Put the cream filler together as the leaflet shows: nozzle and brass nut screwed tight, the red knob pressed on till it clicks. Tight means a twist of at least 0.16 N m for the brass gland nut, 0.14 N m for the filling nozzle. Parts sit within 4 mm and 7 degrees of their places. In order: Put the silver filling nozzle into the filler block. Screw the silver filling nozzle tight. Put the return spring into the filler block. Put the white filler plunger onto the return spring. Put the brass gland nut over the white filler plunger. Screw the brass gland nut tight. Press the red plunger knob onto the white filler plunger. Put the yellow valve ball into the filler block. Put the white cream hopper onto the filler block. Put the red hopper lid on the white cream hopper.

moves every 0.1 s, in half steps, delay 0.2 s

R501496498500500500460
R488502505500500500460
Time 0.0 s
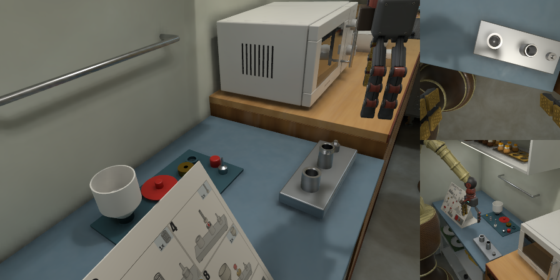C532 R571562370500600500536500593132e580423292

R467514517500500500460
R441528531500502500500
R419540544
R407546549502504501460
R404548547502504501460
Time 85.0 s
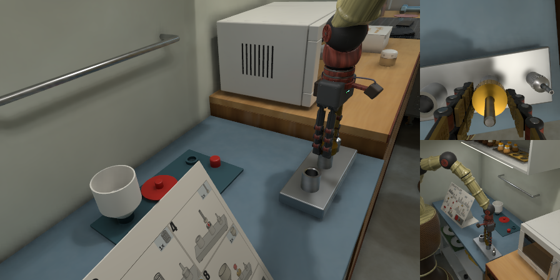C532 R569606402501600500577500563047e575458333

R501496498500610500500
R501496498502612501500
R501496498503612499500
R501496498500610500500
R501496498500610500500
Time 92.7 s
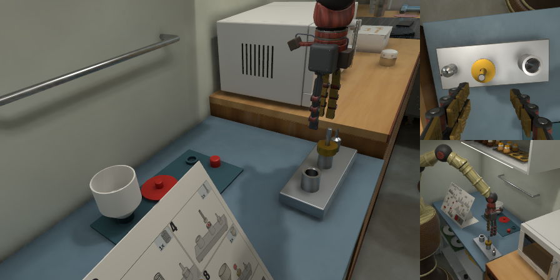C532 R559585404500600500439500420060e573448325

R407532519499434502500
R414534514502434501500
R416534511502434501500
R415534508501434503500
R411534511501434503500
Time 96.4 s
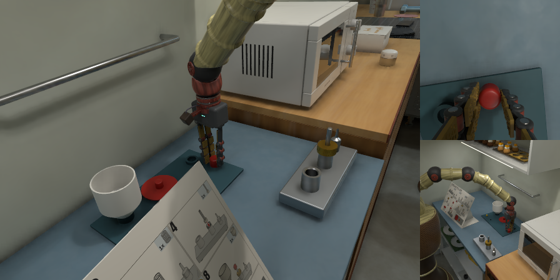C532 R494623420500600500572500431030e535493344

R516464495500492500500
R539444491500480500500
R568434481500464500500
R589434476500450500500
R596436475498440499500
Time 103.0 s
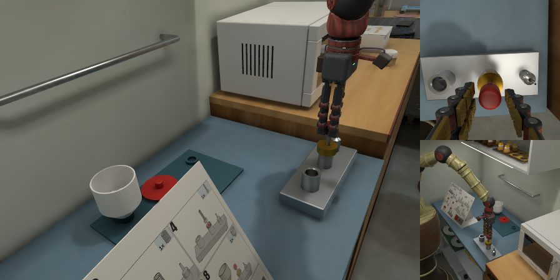C532 R569590402500600500562500578044e576449326

R469458491
R441468488
R412480479500502500500
R394492470499504502500
R392506460501506503500
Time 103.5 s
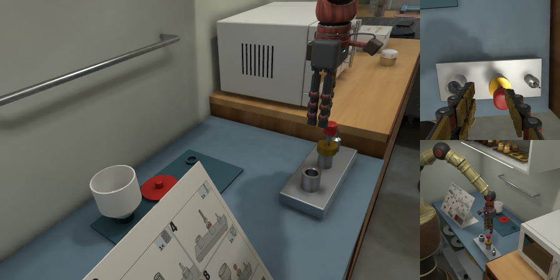C532 R559582400500600500562500578044e573445322

R396518453502506501500
R399526448500506500500
R400534446499506502500
R400538449
R401538451501504503500
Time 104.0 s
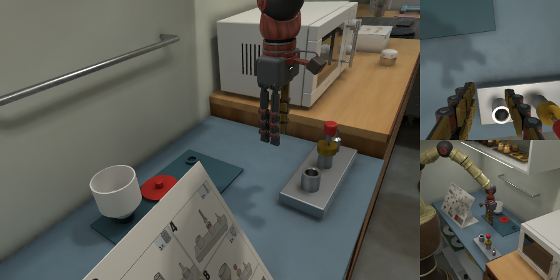C532 R530587389501600501566499575044e559445318

R399538455501506503500
R396536458499508502500
R391532462499506502500
R390528464501506503500
R391526462501506503500
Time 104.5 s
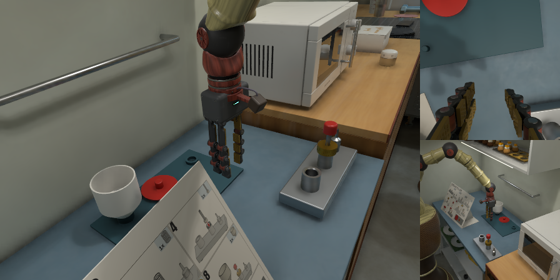C532 R501598378501600500570499571044e543452317

R394526457501506503500
R399526448
R408526439499504502500
R418526433499504502500
R430526435501504503500
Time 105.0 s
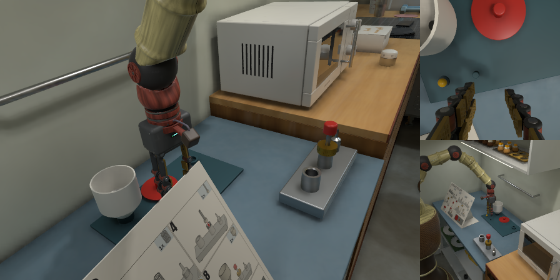C532 R472606367501600501574499568044e525461313

R448524444
R466524460
R484528478
R496526491
R501514498
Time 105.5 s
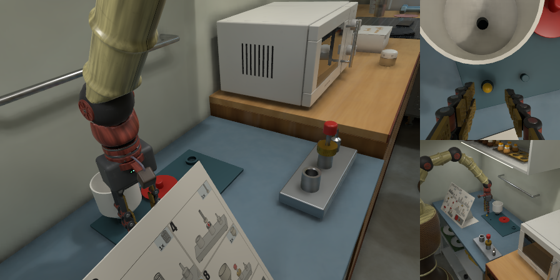C532 R457614353501600501575499566044e514468307

R502502501499500502500
hold
hold
R503512499500502500494
R503528499
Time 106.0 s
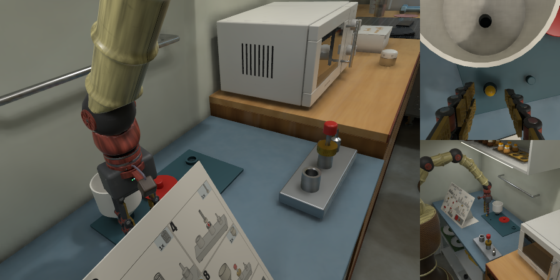C532 R456617353500600500575500566044e513470308

R504532497
R501522498
R501508498
hold
hold
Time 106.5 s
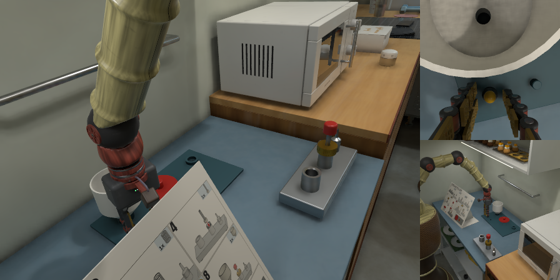C532 R457624353500600500576500565038e511475309

hold
hold
hold
R501498498500500500474
hold
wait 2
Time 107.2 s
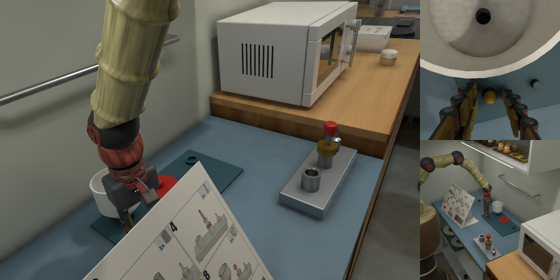C532 R457624353500600500576500565038e511475309

hold
hold
hold
hold
hold
